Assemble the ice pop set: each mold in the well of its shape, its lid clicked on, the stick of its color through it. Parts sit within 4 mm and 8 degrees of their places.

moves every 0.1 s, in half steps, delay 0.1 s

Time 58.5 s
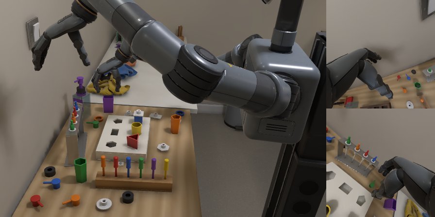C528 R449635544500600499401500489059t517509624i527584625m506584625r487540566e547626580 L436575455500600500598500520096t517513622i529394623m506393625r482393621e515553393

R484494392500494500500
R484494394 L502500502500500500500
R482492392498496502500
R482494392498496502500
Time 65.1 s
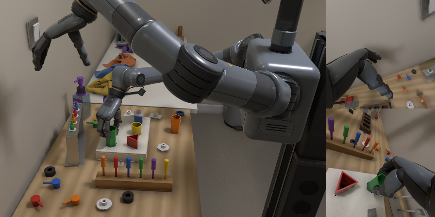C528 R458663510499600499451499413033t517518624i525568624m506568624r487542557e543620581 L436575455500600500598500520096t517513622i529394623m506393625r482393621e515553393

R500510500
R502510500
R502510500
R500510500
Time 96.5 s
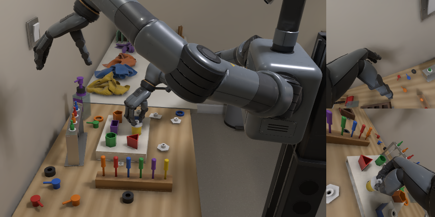C528 R481662532499600501419500442011t517529623i524556624m506555624r486543557e572618600 L438574455500600500598501520096t517513622i529394623m506393625r482393621e515553393

hold
R502546502
R502534502
R502520502
R502508502
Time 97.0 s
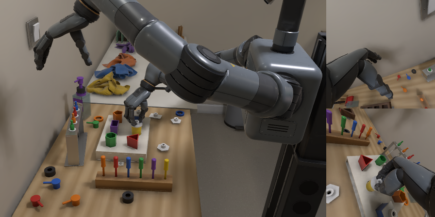C528 R481662532499600501419500442011t517528623i524556624m506555624r486543557e571618600 L438574455500600500598500520096t517513622i529394623m506393625r482393621e515553393

R500498502
R500496502
hold
hold
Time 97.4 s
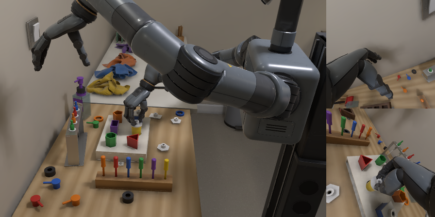C528 R480661533500600501419501442011t517529623i524557624m506555625r486543557e572617601 L436575455500600500598500520096t517513622i529394623m506393625r482393621e515553393

hold
R500500498t501516495i499492497m500492496
Rt500505499i500497499m500497499
Rt500499500i500501500m500501500
Rt500499500i500501500m500501500
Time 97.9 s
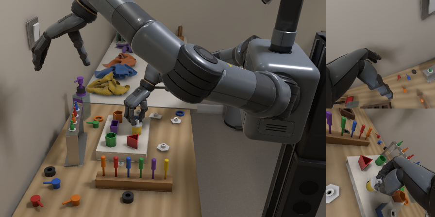C528 R481661533500600501419501442012t517528623i524557624m506556625r486543557e572617601 L436575455500600500598500520096t517513622i529394623m506393625r482393621e515553393

Rt500499500i500502500m500502500
Rt500498500i500502500m500502500
Rt500495500i501508500m500507500r500499502
Rt500490500i501513500m500516499r500499505
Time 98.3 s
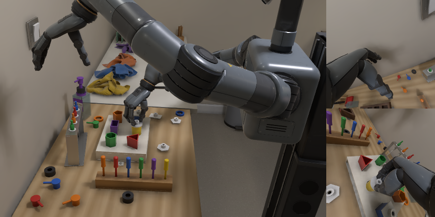C528 R481661533500600501419501442020t517525623i525562624m506560625r487542557e572617601 L436575455500600500598500520096t517513622i529394623m506393625r482393621e515553393

Rt500492500m500513499r500499505
Rt500497500m500508500r500499506
Rt500502500r500499505
Rr500499504
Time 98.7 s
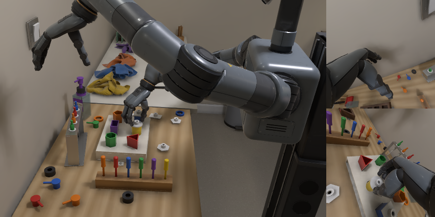C528 R481661533500600501419501442038t517519623i526573624m506573625r487541564e572617601 L436575455500600500598500520096t517513622i529394623m506393625r482393621e515553393

R500496500
R500480500
R500464506
R495462532
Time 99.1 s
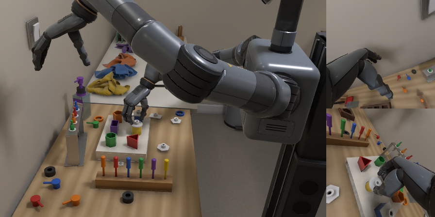C528 R480657533500600501419500442036t517520623i526573624m506573625r487540566e571615602 L436575455500600500598500520096t517513622i529394623m506393625r482393621e515553393

R487470562
R482484586
R480496598
R478506602
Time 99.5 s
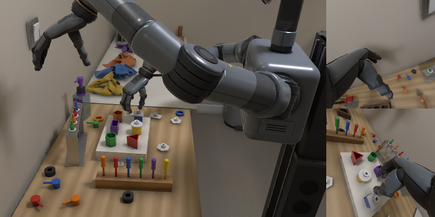C528 R477653550500600501419500442036t517520623i526573624m506573625r487540566e575608606 L436575455500600500598500520096t517513622i529394623m506393625r482393621e515553393

R478514600
R480528596
R480540594500500502500
R482548590
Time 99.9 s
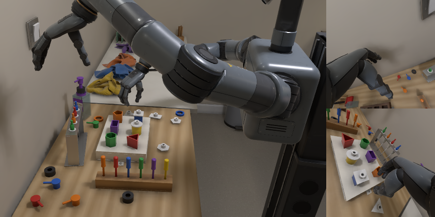C528 R473657568500600500419500442036t517520623i526573624m506573625r487540566e577606607 L436575455500600500598500520096t517513622i529394623m506393625r482393621e515553393

R482552586
R483552576500500500500
R487550562
R493544538
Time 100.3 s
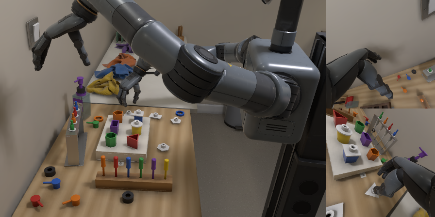C528 R469669586499600499419499441036t517520623i526573624m506573625r487540566e576609605 L436575455500600500598500520096t517513622i529394623m506393625r482393621e515553393

R496536516
R500520504
hold
hold
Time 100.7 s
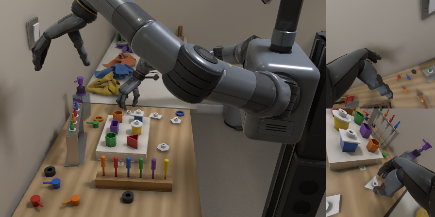C528 R468675590499600500419499441036t517520623i526573624m506573625r487540566e574612604 L436575455500600500598500520096t517513622i529394623m506393625r482393621e515553393

hold
R500508500500502500500t500503500i500498500m500497500
R500518500t500505500i500496500m500495500
R500526500i500496500m500495500
R500528500t500504500i500496500m500495500
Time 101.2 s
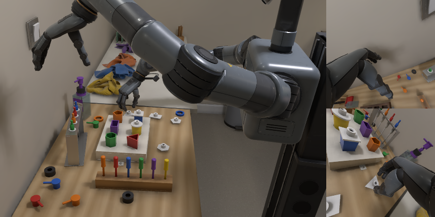C528 R468677590499600500418499442031t517523623i526571624m506570625r487540566e574613603 L436575455500600500598500520096t517513622i529394623m506393625r482393621e515553393

R500524500t500504500i500496500m500495500
R500516500t500504500i500496500m500494500
R500508498t500504500i500496500m500494500
Rt500504500i500496500m500494500
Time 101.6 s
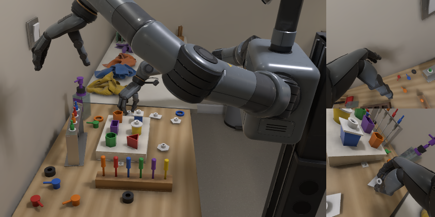C528 R468682590499600500418499442021t517528624i525566624m506564625r487540566e573615602 L436575455500600500598500520096t517513622i529394623m506393625r482393621e515553393

Rt500504500i500496500m500494500
Rt500499500i500496500m500499499
Ri500495500m500500499
Rt500503499i500500499m500498499
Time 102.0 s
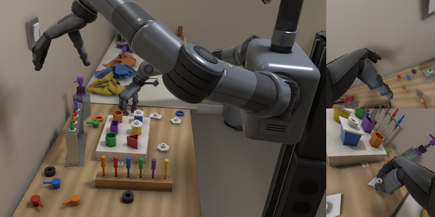C528 R468682590499600500418499442015t517529624i525561625m506559625r487540566e573616602 L436575455500600500598500520096t517513622i529394623m506393625r482393621e515553393

Rt501512497i500498499m500494498r500500499
Rt501518495i500495498m500491497r500500497
Ri499493498
Rr500500497
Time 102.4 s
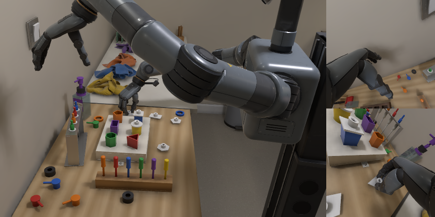C528 R468682590499600500418499442011t517532623i525561624m506558625r487540564e573616602 L436575455500600500598500520096t517513622i529394623m506393625r482393621e515553393

Ri499492498r500500497
Rt501515495m500492496r500500497
Rt502516495r500500497
Ri499492497m500491496r500500497
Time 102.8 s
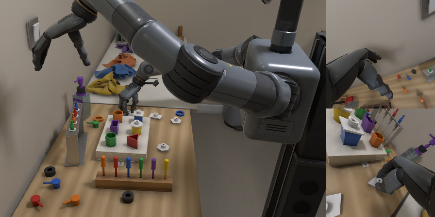C528 R468682590499600500418499442011t517532623i525561625m506558625r487540561e573616602 L436575455500600500598500520096t517513622i529394623m506393625r482393621e515553393

hold
R500496500t501517495r500501498
R500480500498504500500t501518494
R500458494498508500500m500491496r500501499
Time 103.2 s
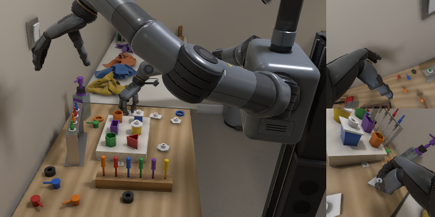C528 R468682590499600500418499442011t517532623i525560624m506557624r487540558e574615602 L436575455500600500598500520096t517513622i529394623m506393625r482393621e515553393

R504436474500512500500i499491497r500501499e518466518
R509422452502518500500t502519494r500501499
R511420436500524500500t502520493m500490495r500502499
R511422426500526500500
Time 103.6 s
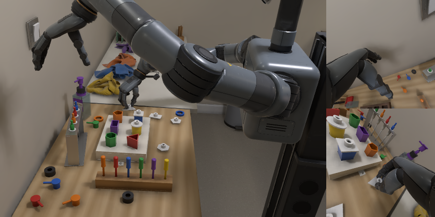C528 R469669584499600500413499450011t517532623i525560624m506557625r487542557e577609606 L436575455500600500598500520096t517513622i529394623m506393625r482393621e515553393

R511422424500524500500
R513428422500524500500
R514452410498526498500
R514478398498526498500
